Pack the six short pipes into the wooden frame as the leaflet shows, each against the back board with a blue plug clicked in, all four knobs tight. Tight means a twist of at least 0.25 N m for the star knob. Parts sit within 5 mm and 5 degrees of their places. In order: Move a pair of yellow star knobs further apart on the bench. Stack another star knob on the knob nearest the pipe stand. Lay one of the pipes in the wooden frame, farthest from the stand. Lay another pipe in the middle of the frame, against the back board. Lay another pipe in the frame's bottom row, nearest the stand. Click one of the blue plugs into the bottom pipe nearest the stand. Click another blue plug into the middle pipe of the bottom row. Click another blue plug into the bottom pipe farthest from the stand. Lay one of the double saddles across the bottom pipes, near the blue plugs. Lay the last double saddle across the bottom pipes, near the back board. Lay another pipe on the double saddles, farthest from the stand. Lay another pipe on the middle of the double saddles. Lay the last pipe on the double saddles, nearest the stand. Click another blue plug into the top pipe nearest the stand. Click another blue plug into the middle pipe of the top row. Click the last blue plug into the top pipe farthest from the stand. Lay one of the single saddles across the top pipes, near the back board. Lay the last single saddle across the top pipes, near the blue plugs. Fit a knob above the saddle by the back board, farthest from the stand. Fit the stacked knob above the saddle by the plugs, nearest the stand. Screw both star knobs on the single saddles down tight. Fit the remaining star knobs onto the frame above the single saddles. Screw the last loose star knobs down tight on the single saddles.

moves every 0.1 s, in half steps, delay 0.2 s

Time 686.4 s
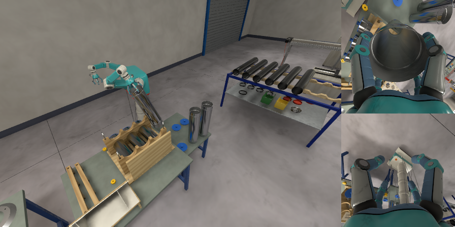C539 R237726702505600497590496543076t500456623i544500623m500544623r456500623e262687769 L404668544542590495578466553121t500568624i570500623m500433624r435500625e335666575

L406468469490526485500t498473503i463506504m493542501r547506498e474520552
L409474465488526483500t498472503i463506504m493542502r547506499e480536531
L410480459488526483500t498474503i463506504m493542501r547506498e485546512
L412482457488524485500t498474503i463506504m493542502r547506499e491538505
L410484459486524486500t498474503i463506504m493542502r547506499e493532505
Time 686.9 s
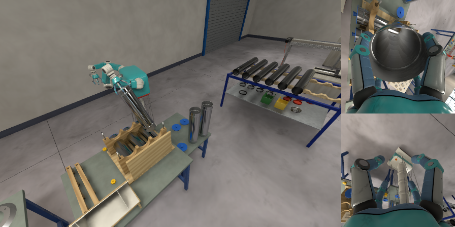C539 R237726702505600497590496543076t500456623i544500623m500544623r456500623e262687769 L375662532549583475585460534121t500568624i570500623m500433624r435500625e329673586

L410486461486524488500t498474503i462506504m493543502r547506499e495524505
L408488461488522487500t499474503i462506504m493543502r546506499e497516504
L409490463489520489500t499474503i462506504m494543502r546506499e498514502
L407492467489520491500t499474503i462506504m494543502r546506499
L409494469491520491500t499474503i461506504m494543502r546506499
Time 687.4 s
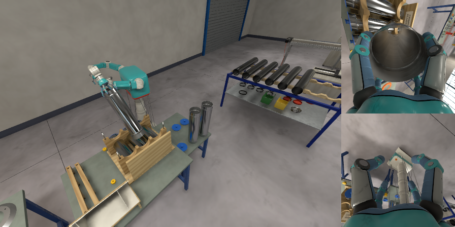C539 R237726702505600497590496543076t500456623i544500623m500544623r456500623e262687769 L352661521549578460587456521122t500568624i570500623m500433624r435500625e329677586

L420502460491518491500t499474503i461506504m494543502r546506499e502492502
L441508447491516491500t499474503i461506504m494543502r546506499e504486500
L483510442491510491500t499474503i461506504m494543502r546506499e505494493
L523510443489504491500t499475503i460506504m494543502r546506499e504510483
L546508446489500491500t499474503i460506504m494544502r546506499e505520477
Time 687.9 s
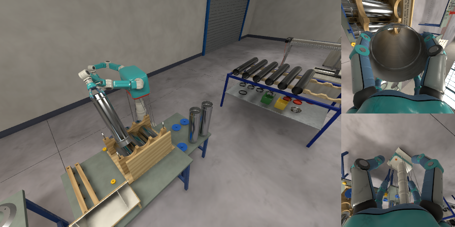C539 R237726702506600497590496543076t500456623i544500623m500544623r456500623e262687769 L333665508545574450588452508122t500568624i570500623m500432624r435500625e330673585

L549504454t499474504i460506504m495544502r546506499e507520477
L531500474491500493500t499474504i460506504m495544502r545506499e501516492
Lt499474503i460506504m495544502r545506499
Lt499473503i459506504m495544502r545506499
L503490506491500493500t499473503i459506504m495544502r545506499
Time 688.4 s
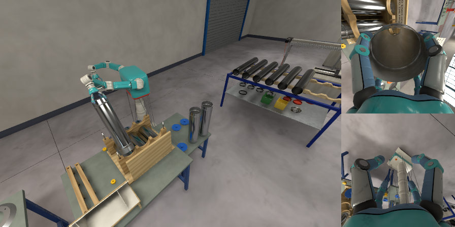C539 R237726702506600497590496542076t500456623i544500623m500544623r456500623e262687769 L341668498546572448587451509122t500568624i570500623m500432624r435500625e331675580

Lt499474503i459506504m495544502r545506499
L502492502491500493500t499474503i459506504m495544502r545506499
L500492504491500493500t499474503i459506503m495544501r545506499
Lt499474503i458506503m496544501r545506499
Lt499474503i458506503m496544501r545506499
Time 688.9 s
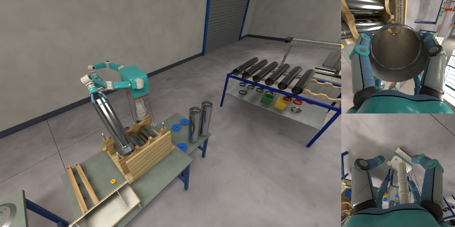C539 R237726702506600497590496543076t500456623i544500623m500544623r456500623e262687769 L341668498547570447586450510122t500568624i570500623m500432624r435500625e331677580

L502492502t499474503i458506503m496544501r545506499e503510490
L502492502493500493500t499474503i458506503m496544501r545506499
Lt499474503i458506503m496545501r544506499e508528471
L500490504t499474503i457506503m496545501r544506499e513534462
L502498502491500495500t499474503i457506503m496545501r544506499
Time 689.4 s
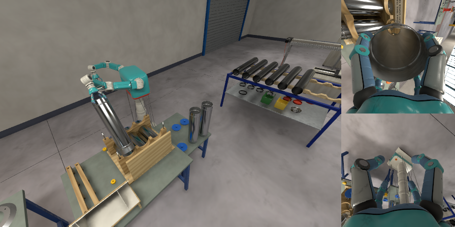C539 R237726702506600497590496543076t500456623i544500623m500544623r456500623e262687769 L341668498548570446585449510122t500568624i570500623m500432624r435500625e331677580

L507524495489498493500t499474503i457506503m497545501r544506499e514576452
Re500500500 L513548488489498491500t499474503i457506503m497545501r544506499
L510564485491500489500t499474503i457506503m497545501r544506499
L506556497489500491500t499474503i456506503m497545501r544506499
L501560508489500491500t499474503i456506503m497545501r544506499
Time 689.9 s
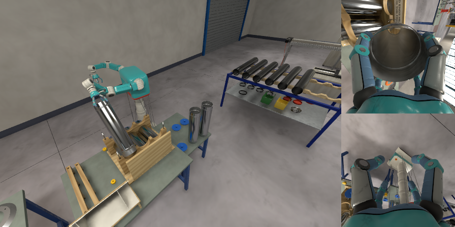C539 R237725701505600497590496542076t500456623i544500623m500544623r456500623e262687769 L343678495550567445584447512122t500568624i570500623m500433624r435500625e332692575

L494560513489500491500t499474503i456506503m497545501r544506499
L483574522486500488500t499474503i456506503m497545501r544506499
L470584536484500486500t499473504i456506503m497545502r544506500
L467588540482500484500t499473503i456506502m498545501r544506499e510592549
L469590540482500484500i456506502m498545501r544506499e517586542
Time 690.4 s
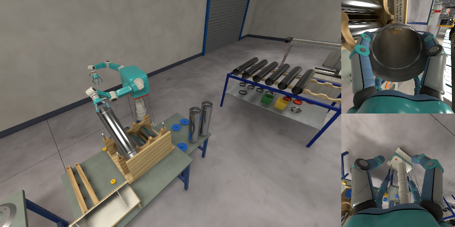C539 R237726702506600497590496543076t500456623i544500623m500544623r456500623e262687769 L339698500555556439579441518121t500568624i569500623m500433624r435500624e332713584

L472592536482500484500i456506502m498545501r544506499e530586531
L474594531484500486500i456506502m498545501r544506499e544586515
L477596529486500486500i456506503m498545502r543506500e546574510
L481598525486500486500t500472504i456506503m498545501r543506500e542562515
L486602518484500484500i456506503m498545501r543506500e540552513
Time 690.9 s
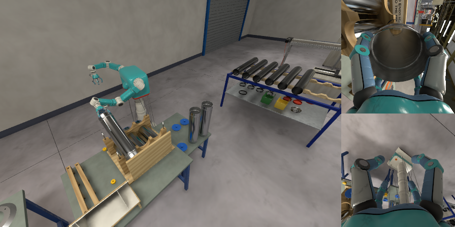C539 R237726702506600497590496543076t500456623i544500623m500544623r456500623e262687769 L331725509563535431569434529121t500568623i569500623m500433624r434500624e342738593

L492606513484500484500i456507503m498544501r543506500e535542508
L495606507484500486500i456507502m498544501r543506500e530532500
L497600504484500486500t500471503i456507502m498544501r543507500
L500588502486500488500i456507502m498544501r543507500
L504572498491500491500i455507502m499544501r543507500
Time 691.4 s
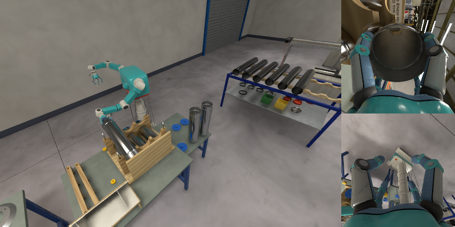C539 R237726702506600497590496543076t500456623i544500623m500544623r456500623e262687769 L328756512567507426555429544121t500568623i569500623m500433624r434500624e351749593

L509552491493500493500t500472503i455507502m499544501r543507500
L513532488498502496500t500473503i455507502m499544501r543507500
L516514484500500500500i455507502m499544501r542507500
L516506484t500471503i455507502m499544501r542507500
L512500486i455507502m499544501r542507500
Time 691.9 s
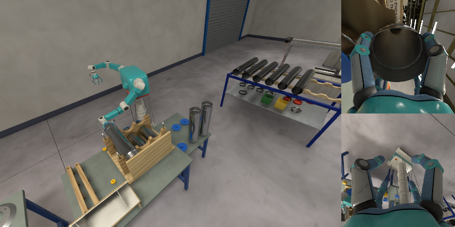C539 R237726702506600497590496543076t500456623i544500623m500544623r456500623e262687769 L330767510567496426550429549121t500568623i569500623m500433624r434500624e353748588

Li455507502m499544501r542507500
Li455507502m499544501r542507500
Li455507502m499544501r542507500
L513496490507500505500t500482504i470503505m500529504r528503503
L511496491t500496501i493501502m500507502r506501502
L509498493t500501500i501500500m500499500r499500500
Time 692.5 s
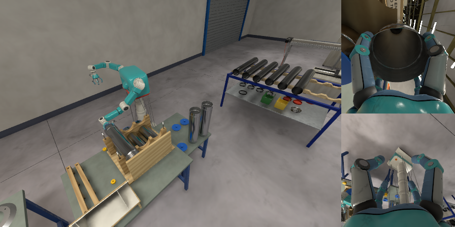C539 R237726702506600497590496543076t500456623i544500623m500544623r456500623e262687769 L330767510567497426551429549122t500568623i569500623m500433624r434500624e353748587

L507498495t500502500i502500500m500498500r498500500
L504496498t500503501i502500500m500498500r498500501
L502496500t500505499i503500499m500496499r496500499
L499496504t500514492i513500492m500486492r486500493
L492496513t500518488i517500489m500482488r481500489
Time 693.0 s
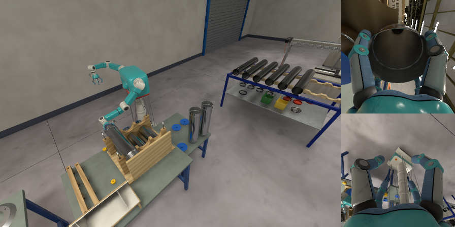C539 R237726702506600497590496543076t500456623i544500623m500544623r456500623e262687769 L330767510567499426552429548126t500574623i574500622m500428623r429500623e353748588

L484496520t500511493i511500493m500486491r486500491
L483496522t500502497i504500497m500495496r494500495
L484488518500502500500t500498501r500500499
L489462511500508500500t500498501m500502501
L497434508500510500500
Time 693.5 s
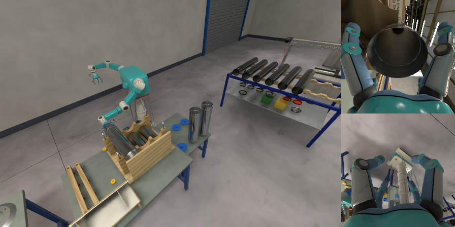C539 R237726702506600497590496543076t500456623i544500623m500544623r456500623e262687769 L327767514567500426552429547126t500588613i587500614m500412613r413500614e351747590

L503418508
L502410504
L506406497498498502500
L513404494500496504500e486488504
L529404486501490508500e481480494
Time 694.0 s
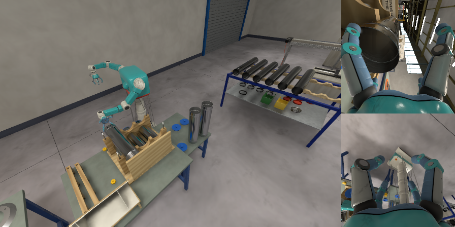C539 R237726702506600497590496543076t500456623i544500623m500544623r456500623e262687769 L326745515564500423555429545126t500587614i587500614m500413614r414500614e353750595

L544406478502484514500
L557410471502480518500
L567418470504478520500
L573424469505476522500
L577428470505476522500
